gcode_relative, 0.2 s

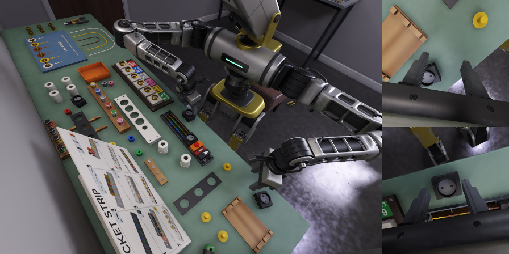R 224 -96 65, -20 5 -98, 22 98 0, 53. L 346 292 92, 7 -16 -98, -93 -38 0, 54. Base. Camera 720 251 696, -51 -34 -79, -64 76 9

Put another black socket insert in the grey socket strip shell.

T2 G91 G1 X1.9 Y36.9 Z-8.0 A-1.0 B-0.3 C0.4 S53.8
